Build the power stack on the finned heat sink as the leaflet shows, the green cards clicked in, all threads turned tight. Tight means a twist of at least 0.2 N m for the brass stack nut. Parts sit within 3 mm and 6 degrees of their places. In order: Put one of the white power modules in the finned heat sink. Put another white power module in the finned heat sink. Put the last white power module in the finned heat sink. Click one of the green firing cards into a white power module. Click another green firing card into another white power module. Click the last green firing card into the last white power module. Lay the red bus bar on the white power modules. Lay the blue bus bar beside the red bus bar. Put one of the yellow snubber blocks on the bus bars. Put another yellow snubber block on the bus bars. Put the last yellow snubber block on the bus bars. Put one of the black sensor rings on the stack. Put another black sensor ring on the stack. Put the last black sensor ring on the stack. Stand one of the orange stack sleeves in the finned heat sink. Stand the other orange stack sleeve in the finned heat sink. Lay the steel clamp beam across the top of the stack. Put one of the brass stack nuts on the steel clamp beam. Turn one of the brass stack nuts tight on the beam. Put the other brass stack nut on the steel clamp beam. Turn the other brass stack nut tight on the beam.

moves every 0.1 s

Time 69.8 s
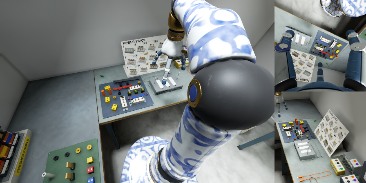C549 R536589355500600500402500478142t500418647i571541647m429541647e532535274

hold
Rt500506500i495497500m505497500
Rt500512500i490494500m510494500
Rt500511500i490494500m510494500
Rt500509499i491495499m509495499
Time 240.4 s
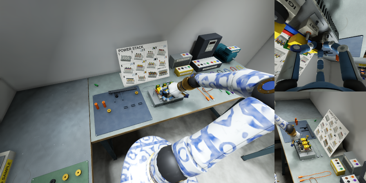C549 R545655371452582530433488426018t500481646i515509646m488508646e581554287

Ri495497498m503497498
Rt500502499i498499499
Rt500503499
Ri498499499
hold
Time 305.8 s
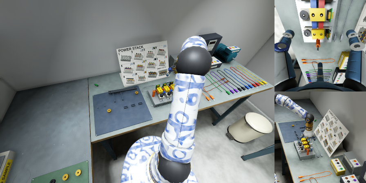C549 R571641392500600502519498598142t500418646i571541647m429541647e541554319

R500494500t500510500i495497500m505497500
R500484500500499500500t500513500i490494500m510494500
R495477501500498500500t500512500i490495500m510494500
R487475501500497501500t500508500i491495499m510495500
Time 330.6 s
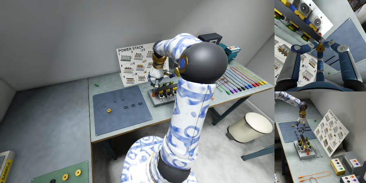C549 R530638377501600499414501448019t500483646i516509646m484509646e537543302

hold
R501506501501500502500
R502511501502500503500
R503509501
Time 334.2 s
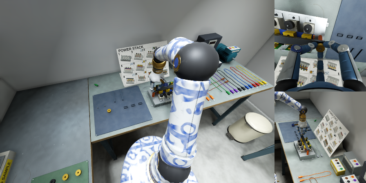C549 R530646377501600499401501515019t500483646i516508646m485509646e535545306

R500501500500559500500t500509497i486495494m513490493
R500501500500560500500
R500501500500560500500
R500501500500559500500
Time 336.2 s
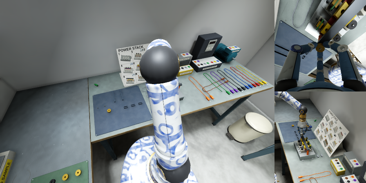C549 R530646377500600499534499406019t500482646i516508646m484508646e513547306

R500502499500536500500
R500501499500515500500
hold
hold
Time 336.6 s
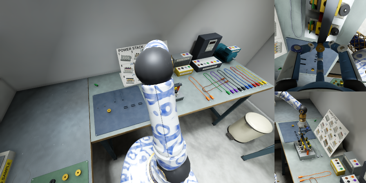C549 R530646377501600500502500400019t500482646i516508646m484508646e511548306

R500500500499498500500t500508497i490497496m510494495
R500499500499494500500t500503499i497499499m504498499
R500499500500485500500t500499500i501500500m499500500
R500499500500475500500t500499500i501500500m499501500
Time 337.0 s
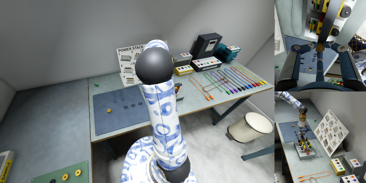C549 R530645377501600499513499401021t500482647i516509647m483508647e512548306

R500500499500461500500t500498500i502500500
R500500500500449500500t500498499i502501499m499501499
R500499500500443501500t500498499m498502499
R500499500500442501500i502501500
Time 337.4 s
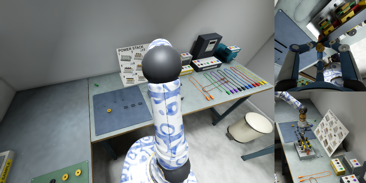C549 R530645377501600499571499430026t500479646i518510646m481509646e516546306

R500500500500441500500t500499500m499501500
R501500500501442500500
R501500500500442501500t500499501i501501501m500501501
R501499500500442501500
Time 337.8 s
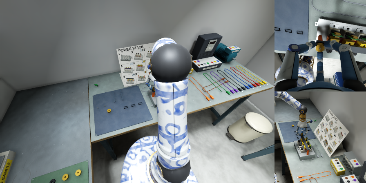C549 R530646377501600499600499506028t500478646i519510646m480511646e521545305

R500499500500442500500
R499500500500442500500
R500500500500442500500
R500500500500441500500
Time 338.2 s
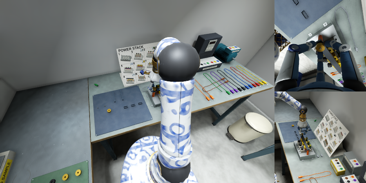C549 R530645377501600499563500578030t500477647i520511647m480511647e525545305

R500500499500441500500
R500500500500442500500
R501499500500442500500
R500499500499442500500
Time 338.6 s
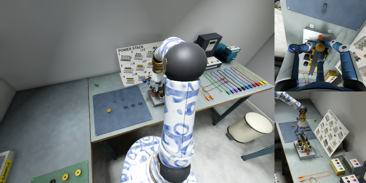C549 R530645377501600500484500599030t500477647i520511647m480511647e529544305

R500500500499442500500
R500500500500442500500
R500500500500442501500
R500499499500441500500
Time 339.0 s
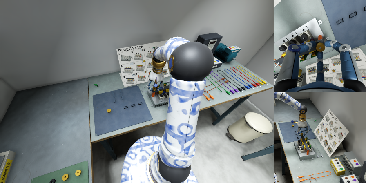C549 R530645377501600500416501554030t500477647i520511647m480511647e532544305

R500500500500441500500
R500500500500442500500
R500500500499442500500
R500500500500442500500
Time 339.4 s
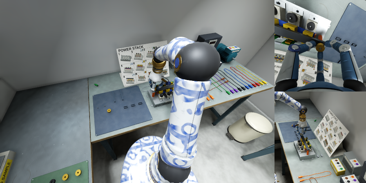C549 R530645377501600499404501473030t500477647i520511647m480511647e536545305

R500500500500442500500
R500500500500442500500
R500500500500441500500
R500500500500445500500
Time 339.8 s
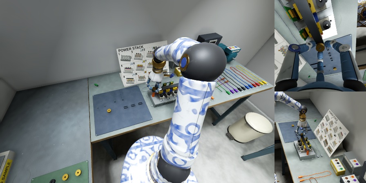C549 R530646377501600500455500411030t500477647i520511647m480511647e540545305

R500500499500465500500
hold
R500499500500498500500
hold
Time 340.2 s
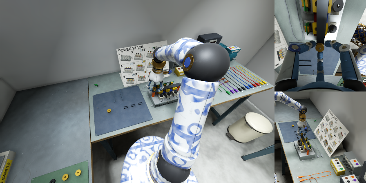C549 R530645377501600500485500401030t500477647i520511647m480511647e541545305

hold
R500500500500501500500t500503500i497498500m502499500
R500500501500503500500t500506500i495497500m504497500
R500500501500509500500i495497500m504497500
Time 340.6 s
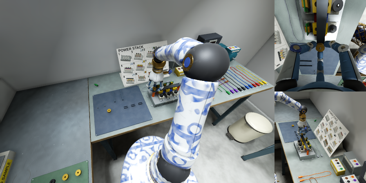C549 R530645377501600500482500402023t500481647i517510647m482510647e541545306

R500500501500517500500t500506500i494497500m504497500
R500499500500529500500t500502499i496498499m503498499
R500500500500539500500t500506497i491496495m508495496
R500500499500549500500t500510495i486493492m513492493
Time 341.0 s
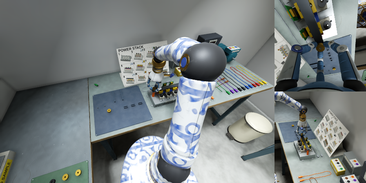C549 R530645377501600499441500419021t500482647i516508647m483510647e539545306

R500500499500556500500t500511494i485492491m514491492
R500500500500560500500i485493492
R500499500500560500500
R500499500500560500500
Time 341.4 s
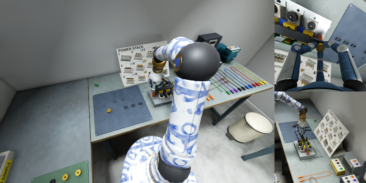C549 R530646377501600499400500491019t500483646i516508647m484509646e536545305

R500499500500560500500
R500499500500560500500
R500499500500560500500
R500499500500560499500
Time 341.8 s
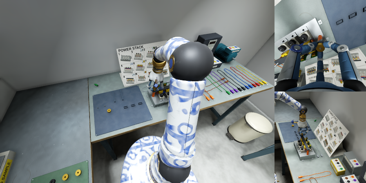C549 R530646377500600499428501570019t500483646i516508647m484509646e532544305

R500499500500560499500
R500499500500560500500
R500499500500560500500
R500500501500561500500
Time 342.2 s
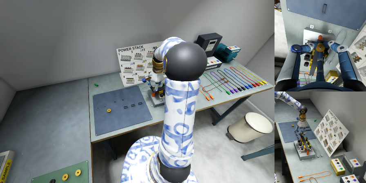C549 R530646377501600499506501600019t500483646i516508647m484509646e528545305

R500500501500560500500
R500499500500560500500
R500500500500560499500
R501500500500560499500
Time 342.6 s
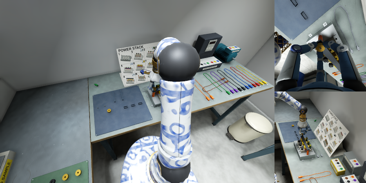C549 R530646377501600499580500560019t500483646i516508647m484509646e525545305

R500500500500560500500
R501500500500560500500
R501500500500560500500
R500500500500560499500
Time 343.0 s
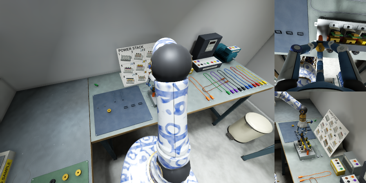C549 R530646377500600499598499478019t500482646i516508646m484509646e521545305

R500500500500560499500e484503501
R500500500500561500500
R500500500500560500500
R501500500500560500500
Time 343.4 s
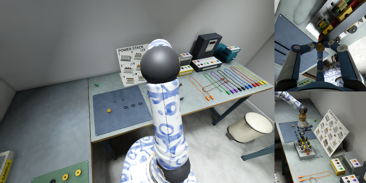C549 R530646377500600499556499417019t500483646i516508646m484509646e515547306

R501500500500556500500
R500500500500536500500
R500500500499514500500
hold
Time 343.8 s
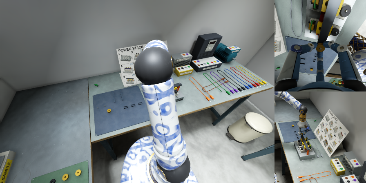C549 R530646377500600499505499400019t500483646i516508646m484509646e511548306

R500500500500500500500t500507498i489496495m509496496
hold
hold
R500500500500498500500t500505498i492497497m507496497
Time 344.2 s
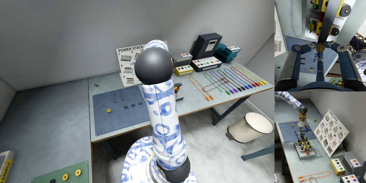C549 R530646377500600499506499400020t500483647i516508647m484510646e511548306

R500500500500495500500t500502499i497499499m503498499
R500500500500486500500t500499500i501500500m499500500
R500500500500474500500t500498500i501500500m499501500
R500500500500460500500t500498500i502500500m499501500
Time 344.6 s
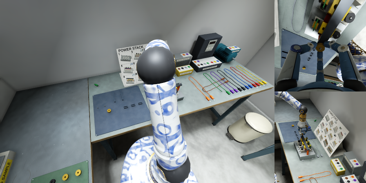C549 R530646377501600499532499405024t500481647i517510647m482510647e513547306

R501500500500449500500t500498500i502500500m498502500
R500500500500444500500t500497500i503501500
R500500500500442500500
R500499500500442500500
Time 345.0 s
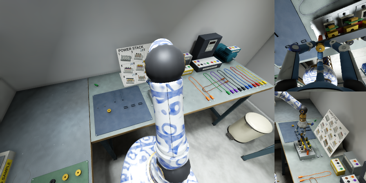C549 R530646377501600499591498458029t500478647i520511647m480511647e517546306

R501499500500442501500
R500500500500442501500
R500500500500442501500
R500499500500442500500
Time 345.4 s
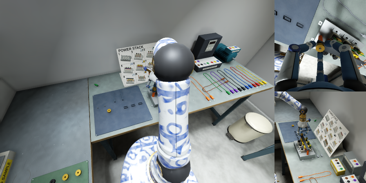C549 R530646377501600499592500539030t500477647i520511647m480511647e522545305

R500499500500442500500
R500500500500443500500
R501500500500443500500
R500500500500442501500
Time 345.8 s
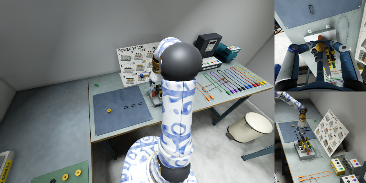C549 R530646377501600499534500594030t500477647i520511647m480511647e526545305

R500500500500442501500
R500499500500442500500
R500499500500442500500
R500500499500442500500
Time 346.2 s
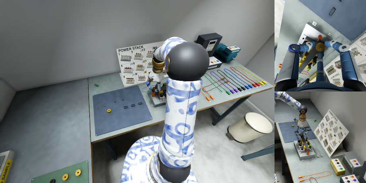C549 R530646377501600499453501588030t500477647i520511647m480511647e530544305

R500500500500442500500
R500500500500442500500
R500500500499442500500
R500500499500442500500
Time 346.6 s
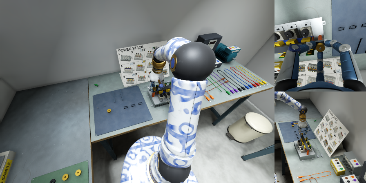C549 R530646377501600499403501525030t500477647i520511647m480511647e533545305

R500499500500442500500
R500499500500442500500
R500500500500442500500
R500500500500443500500
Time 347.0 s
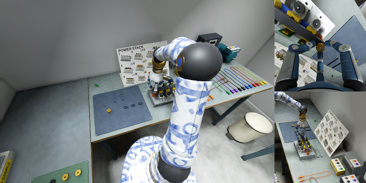C549 R530646377501600499417500445030t500477647i520511647m480511647e537545305

R500500500500443500500
R500500501500442500500
R500500500500446500500
R500500500500465500500
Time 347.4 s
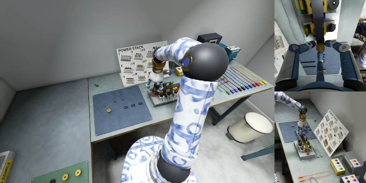C549 R530646377501600500479500402030t500477647i520511647m480511647e541545306

R500500500500486500500
hold
hold
R499499500500502500500t500503500i496498500m503498500
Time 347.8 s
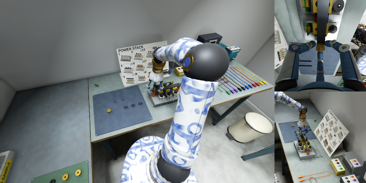C549 R530646377501600500484500401030t500477647i520511647m480511647e541545306

R499499500500503500500t500506500i494497500m505497500
R500499500500509500500
R501499500500517500500t500506500i498500499m505497500
R500500500500529500500t500502499i496498498m502499499
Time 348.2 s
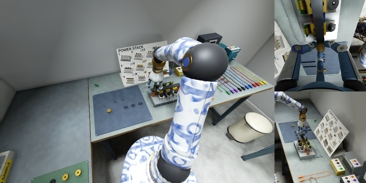C549 R530646377501600500467500406022t500482648i517509648m484510648e541545306

R499500499500539500500t500505497i491496496m508495496
R500500499500549500500t500509495i486493493m512492493
R500500499500556500500t500512494i482493491m514490491
R500500500500559500500i483494492m514491492
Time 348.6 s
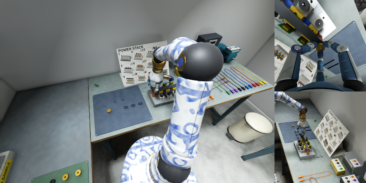C549 R530646377501600499413500451019t500483646i516507647m485509647e537545305

R500499500500560500500
R500499500500560500500
R500499500500560500500m513491492
R500499500500560500500
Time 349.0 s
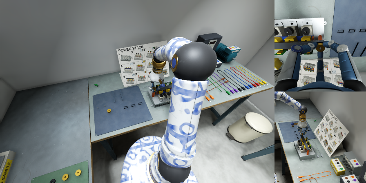C549 R530646377500600499406501534019t500483646i516507647m485509646e534545305

R500499501500560500500
R500499501500560500500
R500499501500560499500
R500500501500560499500
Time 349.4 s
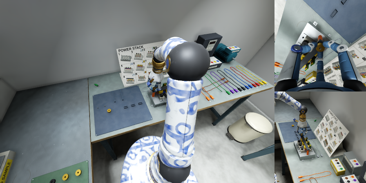C549 R530646377501600499465501594019t500483646i516507647m485509646e530545305

R500500501500560500500
R500499501501560500500i484496492m513490492
R501500500500560500500
R501500500500560500500
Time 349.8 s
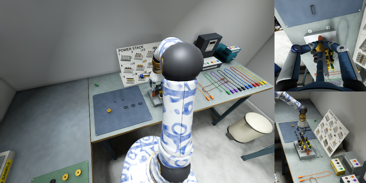C549 R530646377500600499548501588019t500483646i515508647m484508646e527545305

R501500500500561500500
R501500500500560499500
R501500500500560499500
R501500500500560500500
